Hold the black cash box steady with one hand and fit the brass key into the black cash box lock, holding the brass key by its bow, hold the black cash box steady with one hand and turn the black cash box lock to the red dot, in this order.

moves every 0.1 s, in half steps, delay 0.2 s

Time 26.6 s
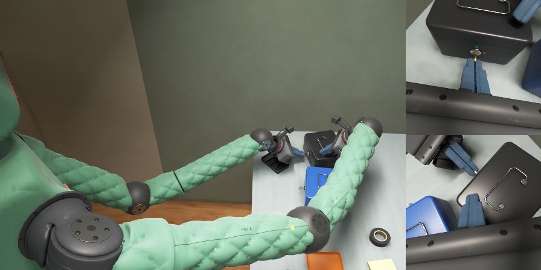C543 R594775507448579531550499586000e549717387 L580788518578560518512514402001e421769459

L496492502535500504500
L496492500532500503500
L496492500535500504500
L496492500535500504500e502498502
L496492500535502504500
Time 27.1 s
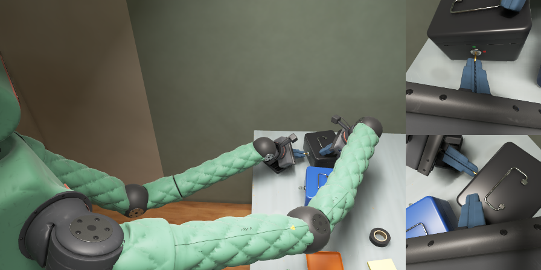C543 R594775507448579531550499586000e549717387 L580787518576554536512544411001e419771458

L496492500532502503500
L496492498526500503500
L496492498520500502526
hold
hold
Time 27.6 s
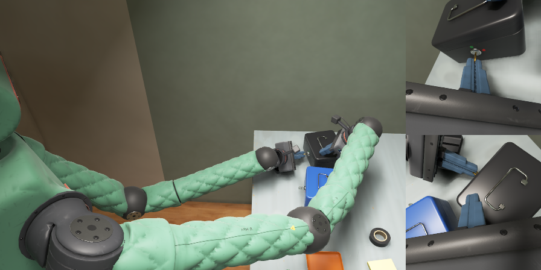C543 R594775507448579531550499586000e549717387 L580787519574545550509568427001e417773456

hold
hold
R494522497
hold
L498500500492498499500
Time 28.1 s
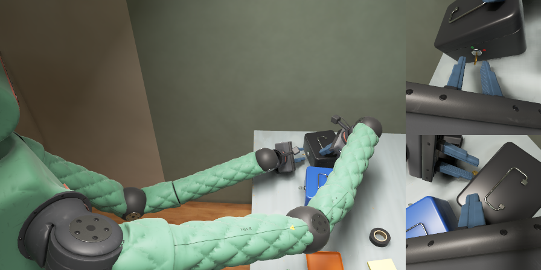C543 R594775507448579531550499586000e549717387 L580786519574543551509569429027e417773456

L498500500484498498500
L498500500474500499500
L498498500468500497500e516484518
L498496500463498496500
R495520494 L498498498464498498500
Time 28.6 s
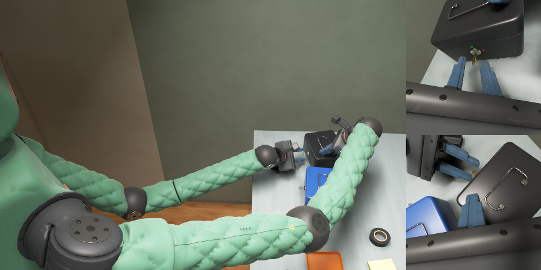C543 R594775507448579531550499586000e548717387 L580787518574549545510559420027e418773456

L500500498464500498500
L500498498465500496500e518482516
L498498498465500496500
R494520497 L498498498464500498500
L500498498464500498500
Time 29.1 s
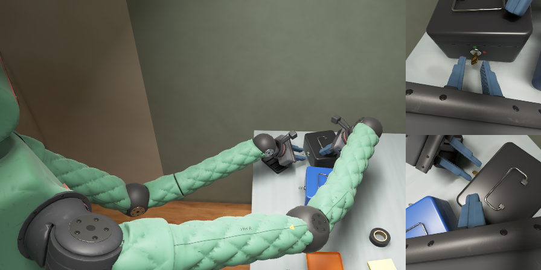C543 R594775507448579531550499586000e548717387 L580787518576559528512529405027e420770458

L502496498464500498500
L500498498464500498500
R495520494 L498498498464500498500
L498498498464500498500e520478518
L500496500465500496500
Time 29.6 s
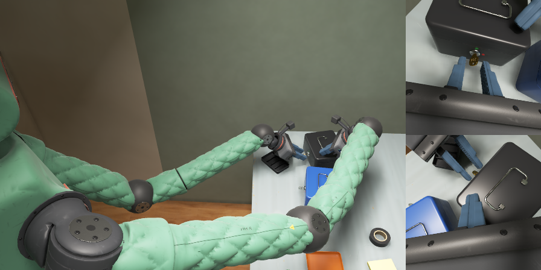C543 R594775507448579531550499586000e548717387 L580787517577564507513496401027e424767459

L500496500465500496500e516476533
L500500496464500498500e510476541
R494520497 L498496500464500498500
L500496498464502498500
L502496496465502496500
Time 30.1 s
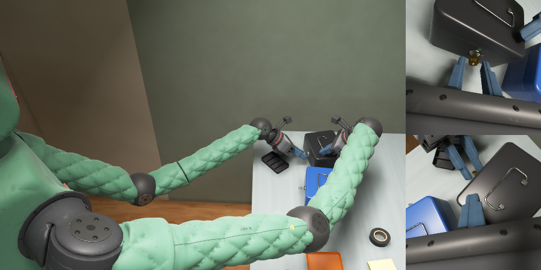C543 R594775507448579531550499586000e549717387 L581788517578561487513464408027e426764464

R495520494 L502496498465500496500
L500496498464500498500
L500496498466502498500
L500498498472502497500
L500496498480502498500
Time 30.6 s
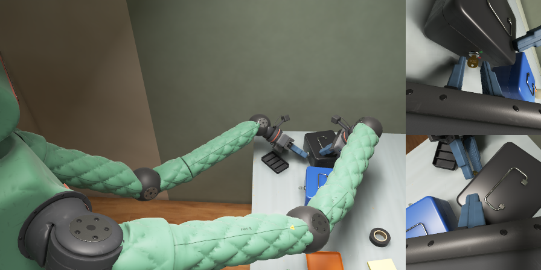C543 R594775507448579531550499586000e549717387 L582787517580552469511438422027e430760466

R494520497 L500494498490500499500
hold
hold
L496498500
R495520494
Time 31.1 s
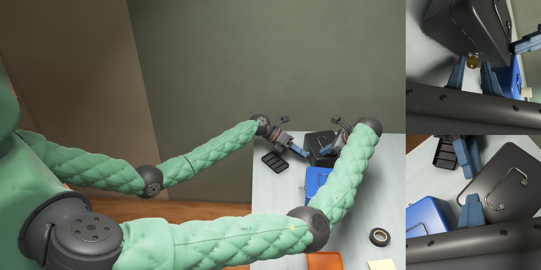C543 R594775507448579531550499586000e549717387 L582787516580546461509427433027e432757467

hold
L496500500
hold
L496500500
R494520497
hold
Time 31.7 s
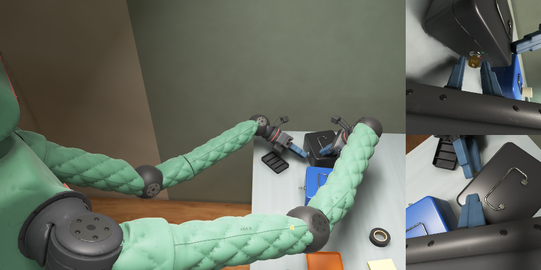C543 R594775507448579531550499586000e549717387 L582788517580546461509427433027e432757467

L498496500
L500496500
L500498500498500498500
R495520494 L500498500498500498473
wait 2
L498496498
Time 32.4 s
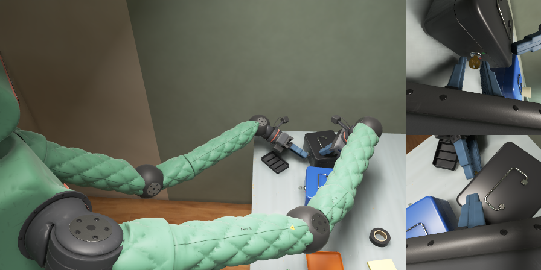C543 R594775507448579531550499586000e549717387 L582788517580545461509426433017e432757467

L498496498504500502500
R494520497 L498496500512500501500
L498498500522502502500
L498498500528502503500e496498515
L498498500532502503500
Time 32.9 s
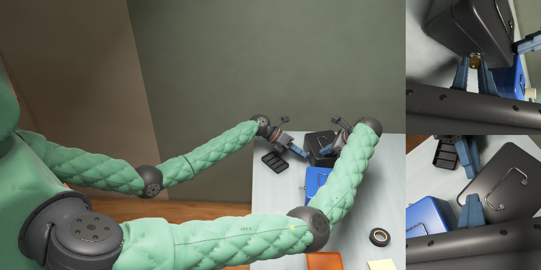C543 R594775507448579531550499586000e549717387 L582788517580548464510430429017e432757467

L498498500534502502500
L498496500533502505500
L498496500533502505500
L498496500532502503500
L498496500532502503500
